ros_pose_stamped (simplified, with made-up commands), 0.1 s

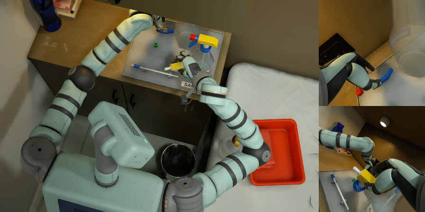R 565 -113 958, 26 42 -87, 79 43 44, 18, tips 12 27 103, 19 58 105, 4 58 103. L 773 4 844, 0 -20 -98, -100 1 0, 17, tips 12 -19 104, 13 -60 105, 5 -36 62. Base. Camera 0 -189 2150, 33 8 -94, 26 -97 0
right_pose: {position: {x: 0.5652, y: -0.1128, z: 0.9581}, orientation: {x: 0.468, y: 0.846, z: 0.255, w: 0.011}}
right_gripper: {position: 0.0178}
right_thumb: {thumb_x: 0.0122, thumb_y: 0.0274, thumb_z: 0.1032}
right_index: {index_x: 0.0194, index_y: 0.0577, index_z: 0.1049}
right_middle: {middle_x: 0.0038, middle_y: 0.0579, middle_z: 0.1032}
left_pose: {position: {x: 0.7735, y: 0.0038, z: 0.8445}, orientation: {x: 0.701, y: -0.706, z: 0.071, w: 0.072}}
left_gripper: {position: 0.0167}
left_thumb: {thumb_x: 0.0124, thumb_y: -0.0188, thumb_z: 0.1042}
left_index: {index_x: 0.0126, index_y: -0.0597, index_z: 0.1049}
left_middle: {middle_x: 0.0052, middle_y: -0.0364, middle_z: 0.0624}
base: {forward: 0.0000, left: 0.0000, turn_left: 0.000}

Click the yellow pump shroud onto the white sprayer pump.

right_pose: {position: {x: 0.5652, y: -0.1118, z: 0.9568}, orientation: {x: 0.468, y: 0.846, z: 0.255, w: 0.011}}
right_gripper: {position: 0.0026}
right_thumb: {thumb_x: 0.0148, thumb_y: 0.0554, thumb_z: 0.0900}
right_index: {index_x: 0.0179, index_y: 0.0420, index_z: 0.1001}
right_middle: {middle_x: 0.0041, middle_y: 0.0428, middle_z: 0.0975}
left_pose: {position: {x: 0.7731, y: 0.0043, z: 0.8435}, orientation: {x: 0.701, y: -0.706, z: 0.071, w: 0.072}}
left_gripper: {position: 0.0166}
left_thumb: {thumb_x: 0.0122, thumb_y: -0.0189, thumb_z: 0.1043}
left_index: {index_x: 0.0126, index_y: -0.0595, index_z: 0.1046}
left_middle: {middle_x: 0.0052, middle_y: -0.0367, middle_z: 0.0629}
base: {forward: 0.0000, left: -0.0001, turn_left: 0.000}
